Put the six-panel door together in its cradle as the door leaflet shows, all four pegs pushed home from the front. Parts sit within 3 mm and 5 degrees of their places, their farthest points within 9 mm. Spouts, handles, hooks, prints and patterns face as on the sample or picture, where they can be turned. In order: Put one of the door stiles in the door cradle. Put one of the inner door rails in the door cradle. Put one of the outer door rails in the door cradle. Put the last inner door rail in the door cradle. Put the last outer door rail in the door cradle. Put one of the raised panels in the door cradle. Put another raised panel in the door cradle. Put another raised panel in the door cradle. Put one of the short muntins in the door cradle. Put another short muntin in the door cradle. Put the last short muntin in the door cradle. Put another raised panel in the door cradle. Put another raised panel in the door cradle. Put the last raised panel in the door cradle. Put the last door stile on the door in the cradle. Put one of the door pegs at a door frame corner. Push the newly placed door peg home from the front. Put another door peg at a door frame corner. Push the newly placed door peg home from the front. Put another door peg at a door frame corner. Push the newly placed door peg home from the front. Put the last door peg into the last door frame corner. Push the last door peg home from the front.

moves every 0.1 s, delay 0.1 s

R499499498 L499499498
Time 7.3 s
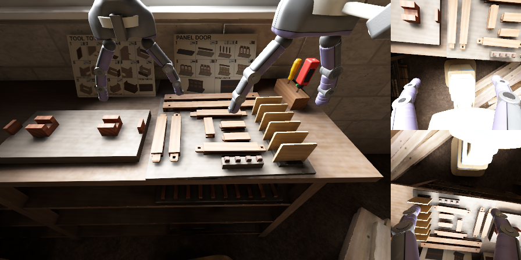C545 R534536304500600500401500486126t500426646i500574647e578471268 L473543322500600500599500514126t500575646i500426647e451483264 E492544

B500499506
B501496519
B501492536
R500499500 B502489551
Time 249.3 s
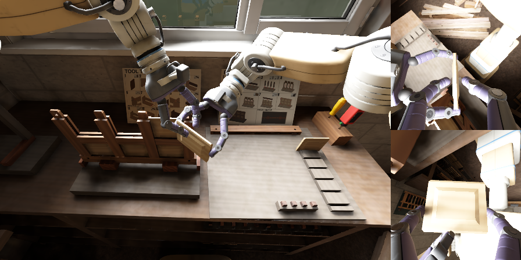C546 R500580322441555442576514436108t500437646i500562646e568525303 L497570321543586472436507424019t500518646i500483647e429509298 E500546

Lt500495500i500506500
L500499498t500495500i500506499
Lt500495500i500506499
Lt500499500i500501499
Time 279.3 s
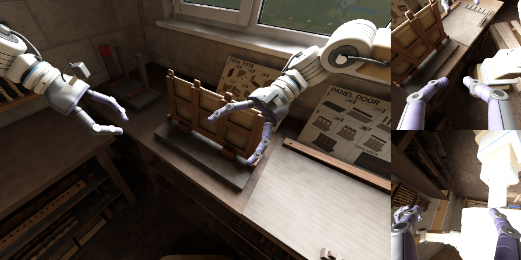C546 R523574317428556459560520423124t500430646i500570647e606526293 L454570324564577504501504400026t500521646i500479647e376522280 E500546

B464458562
B462455566
B461454567
B462456565
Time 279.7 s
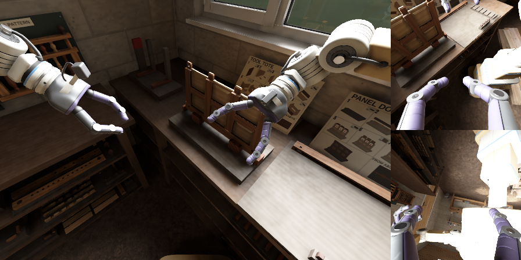C546 R522574317428556459560520423124t500430646i500570647e606526295 L453570325564577504501504400026t500521646i500479647e376522277 E500546

B464459561
B467462557
B472468547
B477475537
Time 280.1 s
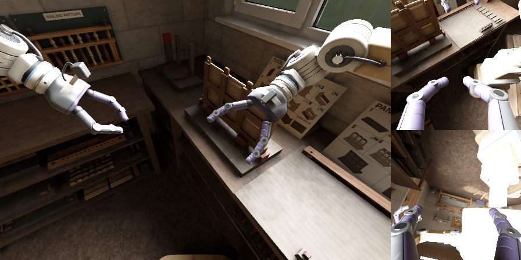C546 R522574318428556459560520423124t500430646i500570647e604526296 L453570326564577504501505400026t500521646i500479647e375523282 E500546

B484482526
B492490515
hold
hold
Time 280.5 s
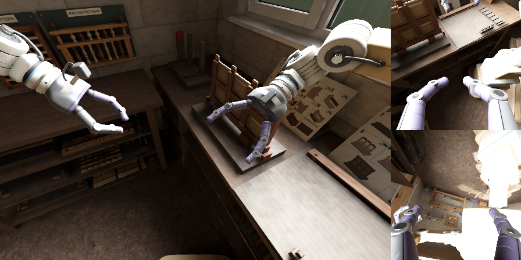C546 R522574318428556459560520423124t500430646i500570647e604526296 L453570326564577504501504400026t500521646i500479647e375523278 E500546

hold
hold
hold
hold
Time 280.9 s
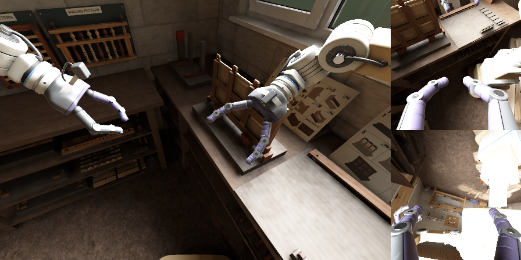C546 R522574317428556459560520423124t500430646i500570647e605526295 L453570325564577504501504400026t500521646i500479647e376523277 E500546

hold
hold
hold
hold
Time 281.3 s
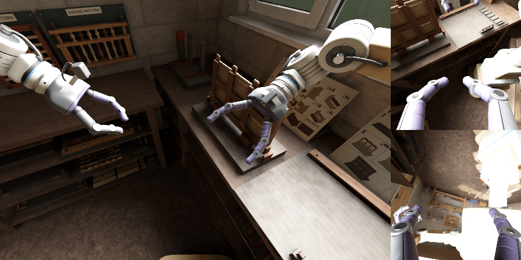C546 R522574317428556459560520423124t500430646i500570647e605526295 L453570325564577504501504400026t500521646i500479647e376523277 E500546

R501501498 L501501498e502506504
R501507498e497509502 L501507498e503520507
R500515499e497518502 L501515499e504533510
R500521499e497524503 L500521499e505539510
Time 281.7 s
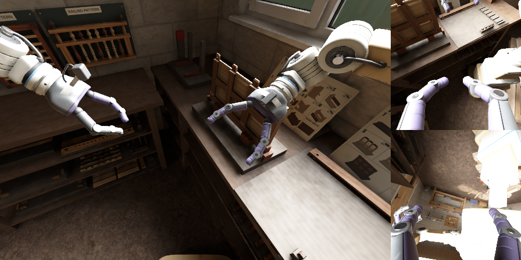C546 R522575317428556459560520423124t500430646i500570647e605525295 L453571325564577504501504400026t500521646i500479647e376524278 E500546

R500524498e497525503 L500524499e505538509
R500519498e497520502 L501519498e504530507
R501517498e497519502 L501517498e505527506
R501517498e497519502 L501517498e505527507
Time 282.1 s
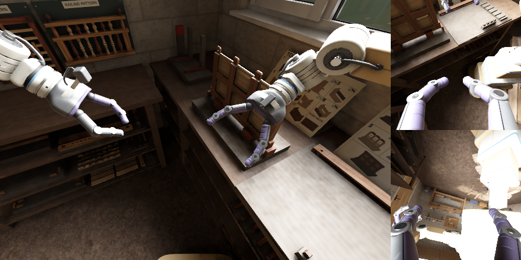C546 R522576317428556459560520422124t500430646i500570647e605528295 L453572325564577504501504400026t500521646i500479647e377533280 E500546

R501516498e497519502 L501516499e505525506
R500512498e497516502 L501512499e504519505
Re497511501 Le504511504
L501499498
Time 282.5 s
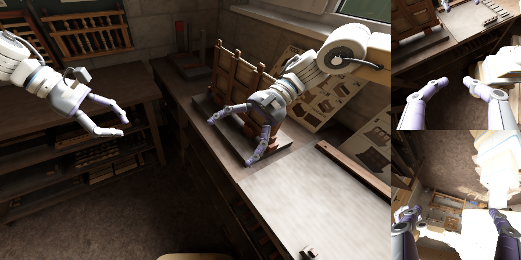C546 R522576317428556459560520422124t500430646i500570647e605528295 L453572325564577504501504400026t500521646i500479647e378535282 E500546

hold
hold
hold
R501500499 E499500
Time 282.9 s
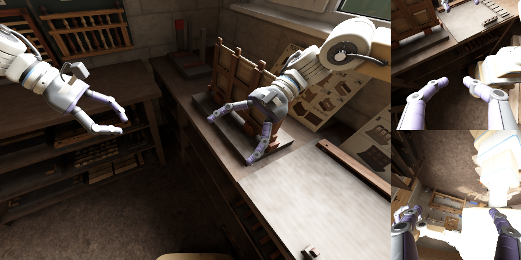C546 R522574317428556459560520423124t500430646i500570647e605528295 L453570325564577504501504400026t500521646i500479647e379534282 E500546

E485499
E458496
E425493
E394491
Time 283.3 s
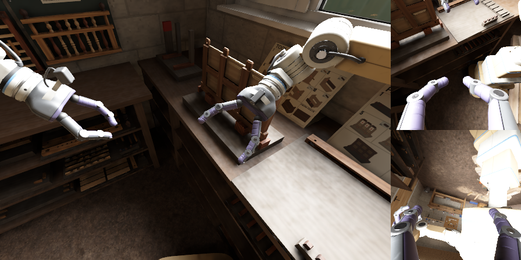C546 R517574318431556455564520426124t500430646i500570647e601528301 L448570321564577508507504400026t500521646i500479647e376535274 E496546

E371489
E357488
E355487
E367488
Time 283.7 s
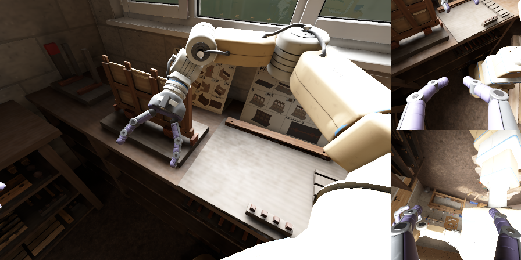C543 R465575311468556424595520475124t500430646i500570647e544529345 L406571276548577542561504421026t500521646i500479647e372536197 E463543

E391490
E424494
hold
hold
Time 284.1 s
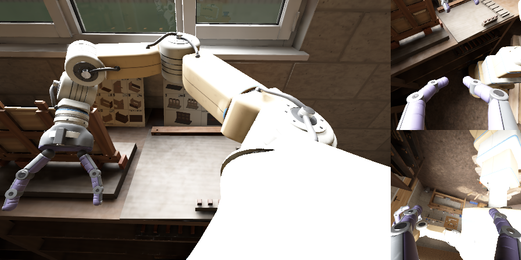C540 R433576287505556417596520519124t500430646i500570647e489530352 L395572229525577559590504456026t500521646i500479647e400537143 E436540

hold
hold
hold
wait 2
R504501505500502500500t500509500i500491500
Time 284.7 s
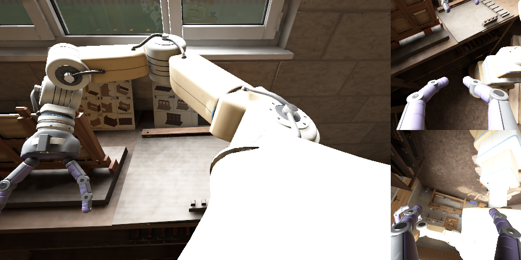C540 R431576284508556417595520523124t500430646i500570647e485530351 L395572225523577560591504460026t500521646i500479647e403537139 E434540

R508503512501505499500t500511500i500489500
R514507523501509498500t500510499i500489499
R519511534501513497500t500506499i500490499
R523514544502516495500t500505500i500489500
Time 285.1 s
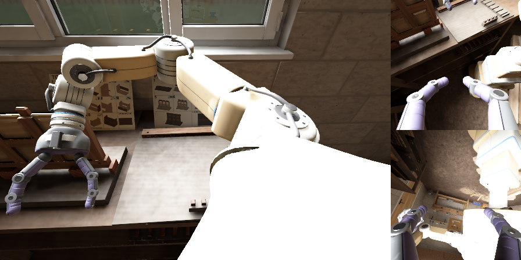C540 R434578290502557418597518515103t500440646i500559647e491532356 L395572225523577560591504460026t500521646i500479647e403537139 E434540

R526516550503518495500t500505500i500488500
R527517551503519495500t500506500i500488500
R527517551503520494500t500507500i500488500
R527517551503520494500t500508500i500495500
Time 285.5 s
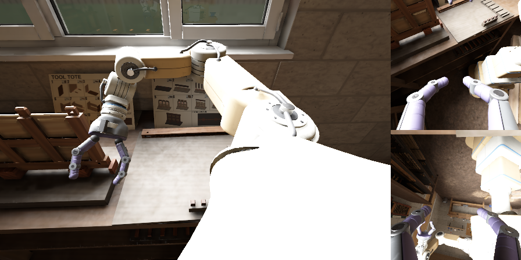C540 R443586311484560421599512489083t500447646i500546647e512536365 L395572225523577560591504460026t500521646i500479647e403537139 E434540

R527517552503520494500t500508500i500495500
R526517550503519495500t500508500
R526517550503520495500t500503500i500499500
R526517550503520494500t500506500i500485498
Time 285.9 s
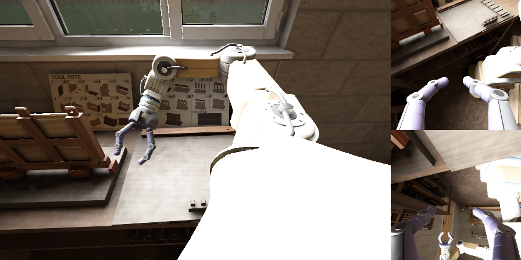C540 R454594334467565431592504460066t500457646i500539647e532539366 L395572225523577560591504460026t500521646i500479647e403537139 E434540

R526517551503520494500t500504500i500499500
R525516550504519495500t500510499i500488498
R526517551504520494500t500501500i500506501
R526517550503520494500
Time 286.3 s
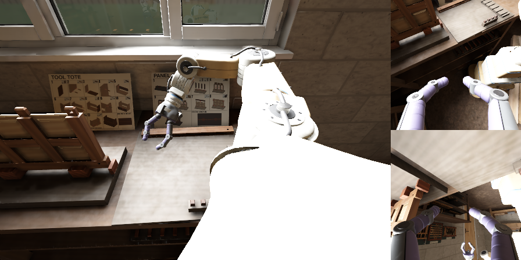C540 R464602357453570446576500435052t500463646i500532646e544540365 L395572225523577560591504460026t500521646i500479647e403537139 E434540

R524516549503520495500
R525517551504520495500
R525517551504520494500
R524516549503520494500
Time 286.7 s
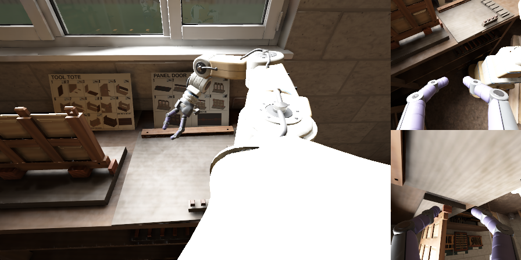C540 R475610381446576464552497415058t500462646i500537647e548541363 L395572225523577560591504460026t500521646i500479647e403537139 E434540

R523516549503520495500
R523516548504520495500
R522516547504519495500e485504504
R518516539503516495500e481505504
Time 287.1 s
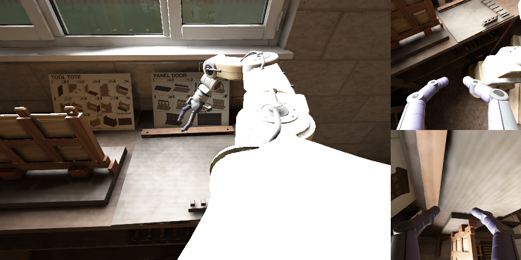C540 R486618403444581484525498403058t500462646i500537647e546543364 L395572225523577560591504460026t500521646i500479647e403537139 E434540

R512515529502512496500e481506503
R506514515502506498500
R501511504502502500500
R500506499501501500500
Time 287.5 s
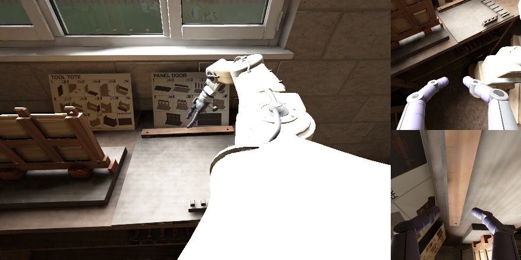C540 R492626417447585495507499400058t500462646i500537647e539545365 L395572225523577560591504460026t500521646i500479647e403537139 E434540

R500501498
hold
hold
hold
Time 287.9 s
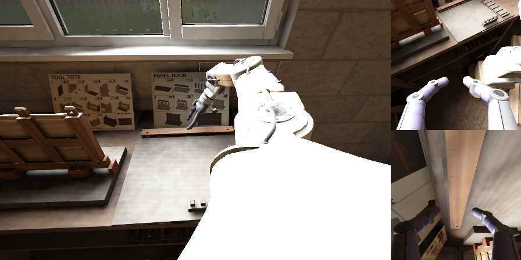C540 R492628417447585496507500400058t500462646i500537647e539546365 L395572225523577560591504460026t500521646i500479647e403537139 E434540

hold
R500497498
R499497498
hold
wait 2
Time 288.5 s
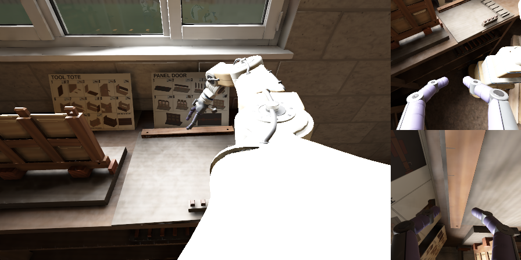C540 R492628417447585497506500400058t500462646i500537647e540546365 L395572225523577560591504460026t500521646i500479647e403537139 E434540

R501505497
R501513495
R501520495
R502524496
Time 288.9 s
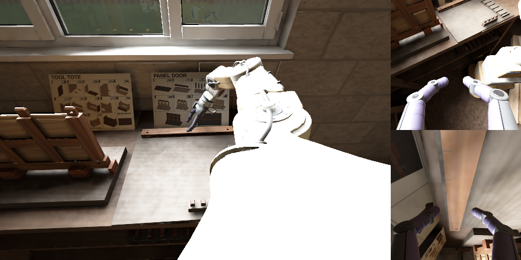C540 R492632416447585496507500400058t500462646i500537647e540547365 L395572225523577560591504460026t500521646i500479647e403537139 E434540

R501521497
R501515498
R500507498
hold
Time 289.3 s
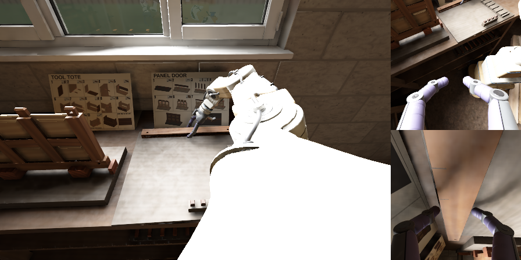C540 R492641415447585496507500400058t500462646i500537647e538553364 L395572225523577560591504460026t500521646i500479647e403537139 E434540

hold
hold
Rt500505500i500495500
hold
Rt500505500i500495500
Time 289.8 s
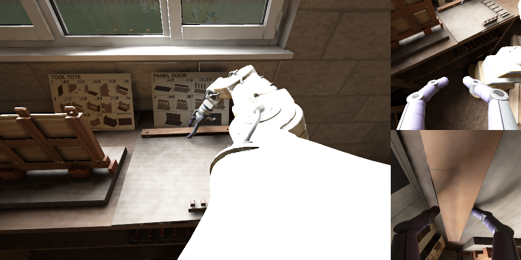C540 R492641415447585496507500400057t500463646i500537647e538553364 L395572225523577560591504460026t500521646i500479647e403537139 E434540

Rt500505500i500495500
Rt500505500i500495500
Rt500505500i500494500
Rt500500499i500494500
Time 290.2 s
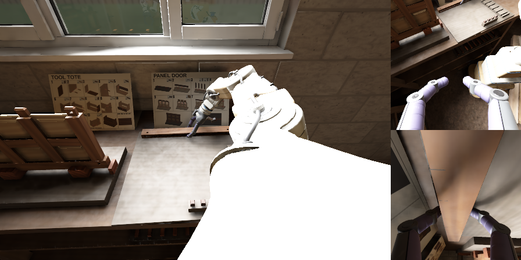C540 R492641415447585497507500400044t500470646i500530647e538553364 L395572225523577560591504460026t500521646i500479647e403537139 E434540

Rt500502499i500498499
Rt500515496i500480494
Rt500528490i500464484
Rt500535484i500454474
Ri500455475
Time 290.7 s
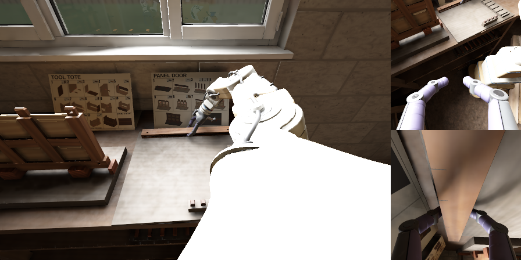C540 R492641415447585496506500400036t500473646i500525646e538553364 L395572225523577560591504460026t500521646i500479647e403537139 E434540

Rt500534484i500455475
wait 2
Rt500529489i500461482
Rt500523492i500469488
Rt500516495i500478493
hold
Rt500517495
hold
R501497499 L501499499t500507500i500494500
R501491499 L502499502501503502500t500514500i500487500
R500483499t500519494i500475491 L504499507503506504500e499496503
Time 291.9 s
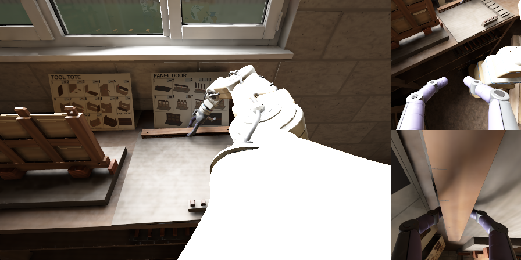C540 R492641415447585496507500400037t500473646i500526646e538553364 L395572225523577560591505459032t500525646i500476647e403537139 E434540

R500471499t500522492i500470488 L507499515506511508500e499495505
R500460498t500526490i500466485 L510499522508517511500e497491508
R501454497500499501500t500529488i500462482 L513499529510521514500e496492515
R498455493500497501500t500531486i500458478 L514499533512524516500e494498521
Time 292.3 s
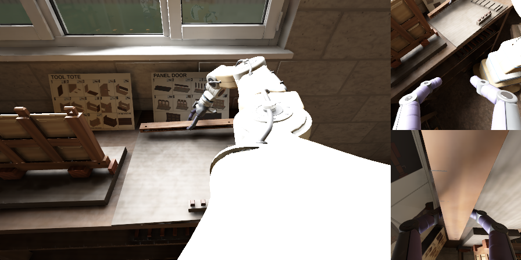C540 R492628415447585497506500400036t500473645i500526646e542546365 L398572233525575562579521442052t500535646i500466647e402534141 E434540

R491464482502491504500t500534484i500454475 L514499534513525517500e493502524
R485474469503485507500 L513499534513525517500e494501527
R480480460504480509500 L515499535513525517500
R477483455505477510500 L515499535512525517500
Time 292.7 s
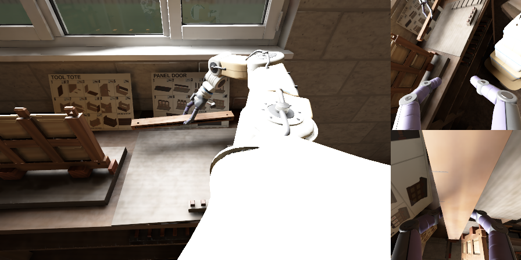C540 R488616408443582493518504402035t500474645i500526646e549542363 L403572247530571564549546426053t500535646i500466647e399534151 E434540

R475484453505475511500 L514499536512526517500
R475484453505475511500 L514499535513525517500
R475484452505475511500 L515499536513525517500
R474483451505475511500 L514498535513525517500
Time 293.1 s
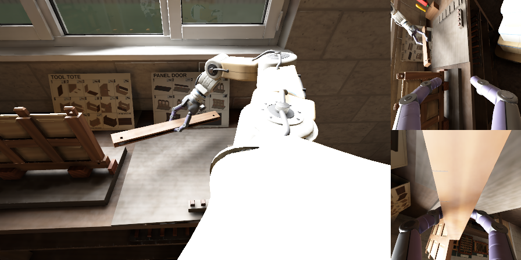C540 R477610389437574477550516415035t500474645i500526646e555541361 L410572264538568563505567426053t500535646i500466647e398532165 E434540

R472483448505475511500 L515498536513526518500
R472483448505476510500 L514499535512525518500
R472482447505477510500 L514498534512524517500
R472482447505478510500 L514498534512524517500
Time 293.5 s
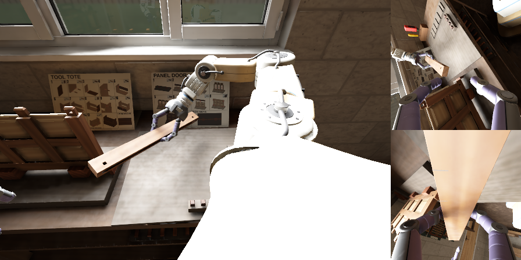C540 R464602364438567458575534443035t500474645i500526646e554541361 L417572282545567559455574449053t500535646i500466647e401528183 E434540

R471482446504479509500 L515500532512522515500
R472482447503481509500 L514502528510518512500
R471481446503482508500e472495507 L511505519506510508500
R471481446504483508500 L508506509502503503500
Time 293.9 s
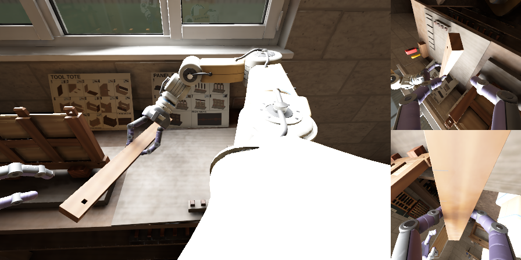C540 R453596343444562446583546467035t500474645i500526646e547541363 L422573295549568554431568476053t500535646i500466647e409523201 E434540

R471481446504483508500 L505504502
R472483447503484507500 L502501499
R475484452503486507500
R479485458502488506500
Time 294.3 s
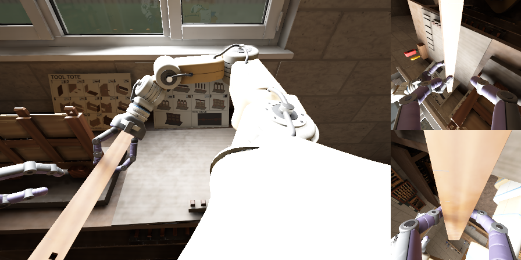C540 R439589318454560435582557494035t500474645i500526646e532538366 L424575298549568554429567480053t500535646i500466647e411524204 E434540

R486489471501491504500
R492493483501495503500
R497495492
hold
